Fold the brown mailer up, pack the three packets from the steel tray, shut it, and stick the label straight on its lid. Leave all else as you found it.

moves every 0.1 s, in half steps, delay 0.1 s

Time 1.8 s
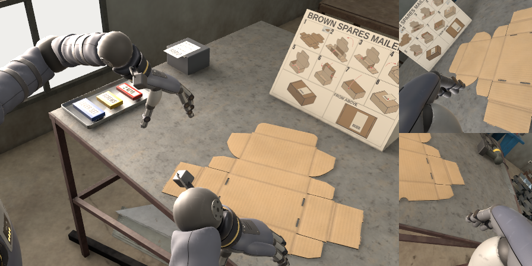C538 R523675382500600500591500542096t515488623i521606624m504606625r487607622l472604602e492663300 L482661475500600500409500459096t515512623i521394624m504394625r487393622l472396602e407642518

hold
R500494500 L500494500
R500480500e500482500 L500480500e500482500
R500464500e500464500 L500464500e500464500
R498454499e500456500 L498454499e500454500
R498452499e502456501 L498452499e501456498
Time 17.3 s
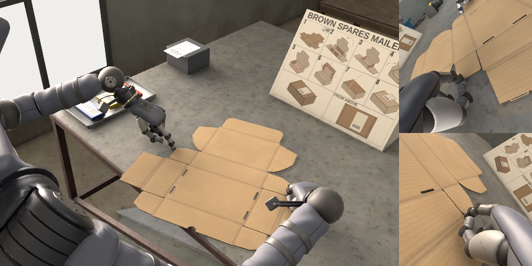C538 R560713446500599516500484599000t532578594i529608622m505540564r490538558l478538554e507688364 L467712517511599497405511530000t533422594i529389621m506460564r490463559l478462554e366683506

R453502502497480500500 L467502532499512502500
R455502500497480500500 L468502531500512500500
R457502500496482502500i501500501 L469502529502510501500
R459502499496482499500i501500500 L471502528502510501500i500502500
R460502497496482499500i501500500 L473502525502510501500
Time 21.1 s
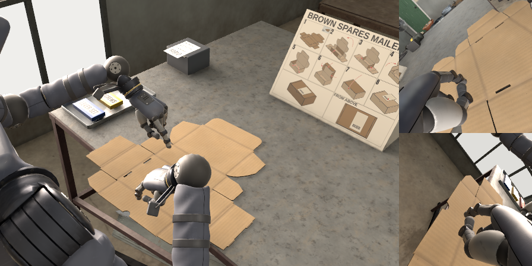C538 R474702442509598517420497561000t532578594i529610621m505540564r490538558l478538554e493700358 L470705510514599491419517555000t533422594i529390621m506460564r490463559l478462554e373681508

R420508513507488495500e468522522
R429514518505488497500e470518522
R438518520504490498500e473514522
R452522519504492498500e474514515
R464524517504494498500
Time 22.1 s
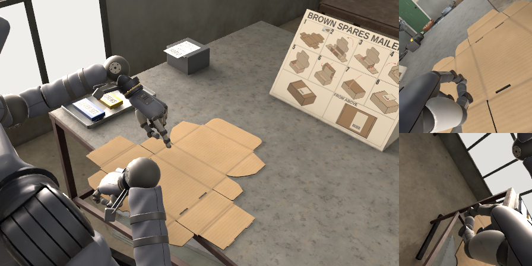C538 R453712451511597524414497551000t532578594i529610621m505540564r490538558l478538554e483706364 L470705510514599491419517555000t533422594i529390621m506460564r490463559l478462554e373681508

R507500514500502500500
R504500511500504500500
R502500513500506500500
R501500517500506500500
R501500517500506500500
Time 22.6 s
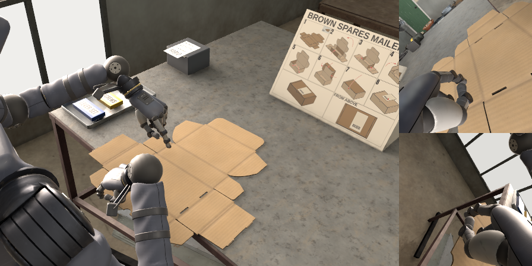C538 R454712455511597523416497554000t532578594i529610621m505540564r490538558l478538554e482706367 L470705510514599491419517555000t533422594i529390621m506460564r490463559l478462554e373681508

R501500517500506500500
R501498514500506500500
R501500511500506500500
R502500507 L504500498498502499500
R500500503 L528506495498512499500
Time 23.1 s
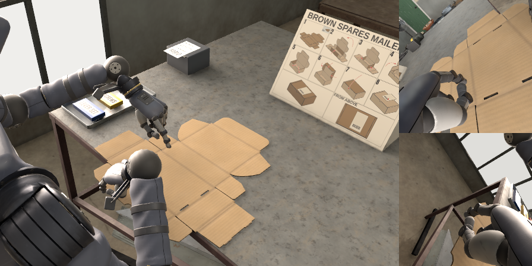C538 R455712458512597522419497558000t532578594i529610621m505540564r490538558l478538554e482706370 L470705510515598490419518556000t533422594i529390621m506460564r490463559l478462554e373681508

R500500497 L552514492497520497500
R504500480 L557518489497520497500
R510498461 L549520489498516496500
R520496449 L531524492500510497500
R534496445e513494440 L514528496
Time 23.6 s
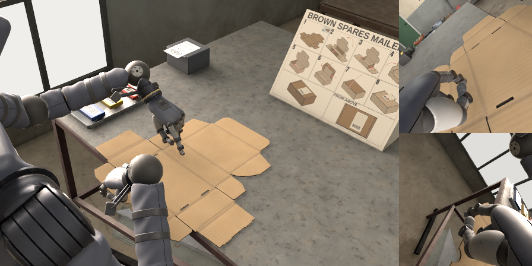C538 R457711451512597523419497558000t532578594i529610621m505540564r490538558l478538554e483705363 L482710508515598486429521567000t533422594i529390621m506460564r490463559l478462554e389680505

R546498444e515490437 L504530498
R551498444 L500528500500500500500
R554498444 L498516499
R551500447 L500512497i500502501
R532500467
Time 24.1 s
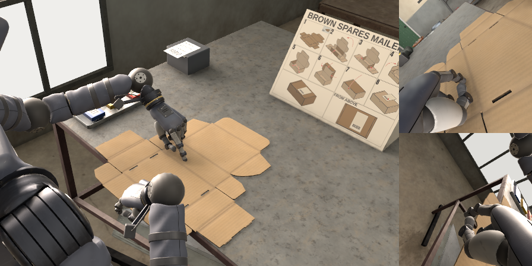C538 R470711436512597523419497558000t532578594i529610621m505540564r490538558l478538554e489700344 L483714508516597485429522567000t533422594i528388620m506460564r490463559l478462554e389681504

hold
R502500501 Li500504502
hold
Li500505502
Li500506503
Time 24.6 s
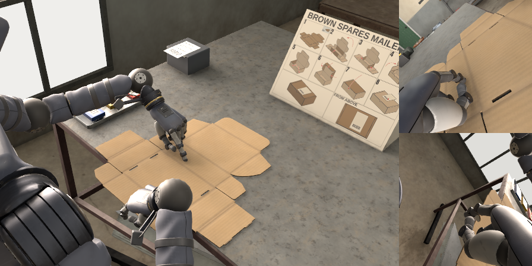C538 R472710435512597523419497558000t532578594i529610621m505540564r490538558l478538554e489700343 L483714508516597484429523567000t533422594i529388620m506460564r490463559l478462554e389681504

R502502501
Li500506503
Li501505502
Li501504501
R502500501
Li500505502
R504502501 Li500507502
R509506502
R512514505
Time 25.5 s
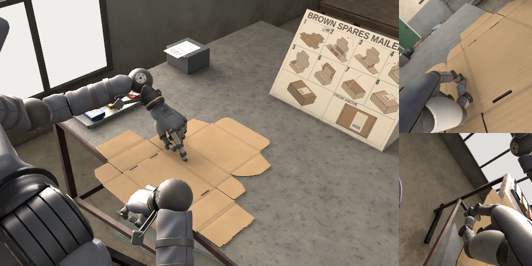C538 R472711435512597522419497558000t532578594i529610621m505540564r490538558l478538554e489700343 L483714508517597484429523567000t533422594i529389621m506460564r490463559l478462554e389682504

R512522508 Li500507503
R514520512
R515510516 Li500508503
R514498515
R508490509e503502515
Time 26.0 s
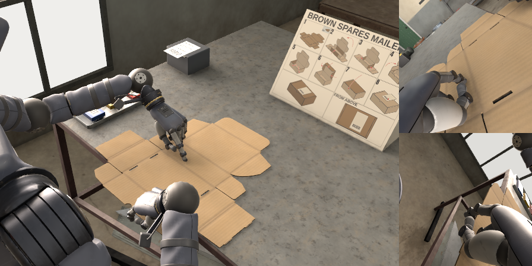C538 R476715438512597522419497558000t532578594i529610621m505540564r490538558l478538554e490700344 L483714507517597484429523567000t533422594i529389621m506460564r490463559l478462554e389681504

R506476505e507500517 Li499508502
R506458505e516494522
R509438508500500500500e527488534
R514424515i498500500e535484549 Li500508503
R520416520e541478562
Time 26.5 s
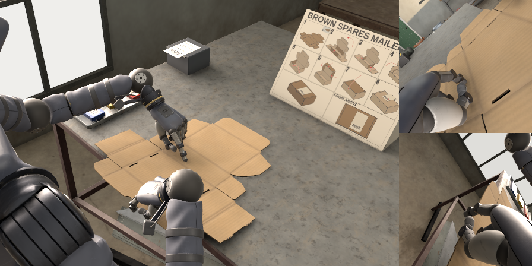C538 R478704439512597523418497557000t532578594i530610621m505540564r490538558l478538554e495698352 L483714507517597484429523567000t533422594i528390621m506460564r490463559l478462554e389681504

R526412528i497499500 Li500509503
R535412536 Li500508503
R541418541e553446564
R547426546i497499501e555436553 Li500508503
R550436549i496499501
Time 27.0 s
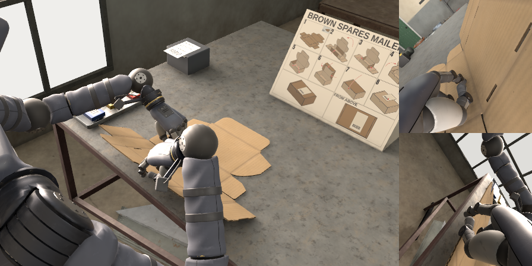C538 R486681447512597523418497557000t532578594i530610621m505540564r490538558l478538554e509685370 L483713507517597484429523567000t533422594i528390621m506460564r490463559l478462554e389681504

R540454540i496499501
R521480521 Li501509503
R494512495
R468546467
R454572452i499499500
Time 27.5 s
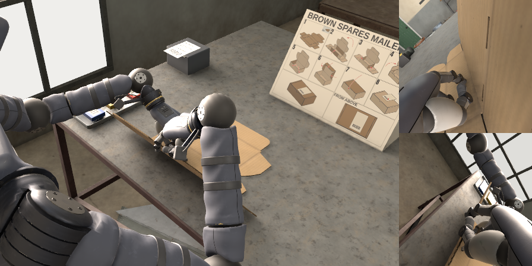C538 R490675452512597523418496557000t532578594i527610621m505540564r490538558l478538554e510683371 L483713507517597484429523567000t533422594i529390621m506460564r490463559l478462554e389681504

R454584452
R460592460
R468594470t500500501i500499501
R474586475e456534435 L497498495506500508500
R479574479 L497472485511498512500
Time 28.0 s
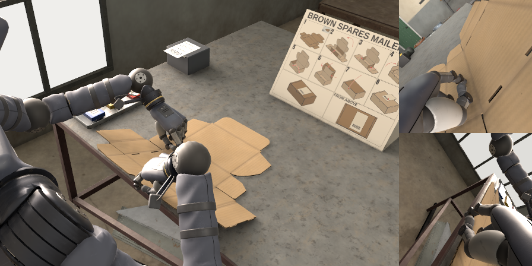C538 R479697440512597523418497557000t533578594i528610621m505540564r490538558l478538554e500694352 L483713507516597484429523567000t533422594i528390622m506460564r490463559l478462554e389681504

R480564480t499500501 L493462459511496512500
R483558483 L485470426508498507500i501500500
R488548487t500500499i501501499 L483496416i500494498
R495534493t500500499 L490518438i500492497
R498520499 L496532468i499494498
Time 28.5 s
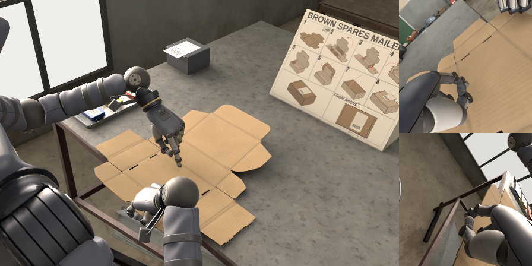C538 R475713436512597522418497558000t532578595i528609622m505540564r490538558l478538554e493697342 L480708492510599491427514567000t533422594i529394623m506460564r490463559l478462554e384684503

L498534487
L498524496
R500500500 L498518499
hold
Li501503501
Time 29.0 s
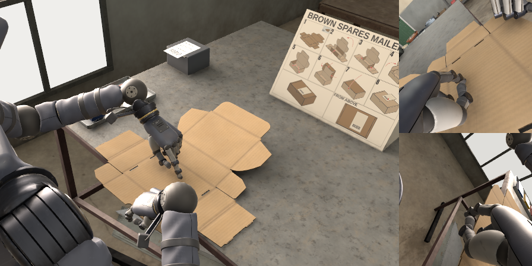C538 R474714436512597523418497558000t532578594i529610621m505540564r490538558l478538554e493697341 L480713490512599489427516566000t533422594i528388620m506460564r490463559l478462554e383686502

hold
R506500505 Li500504502
R516500512500498500500 Li500505502
R521498513
R513490509 Li500506502
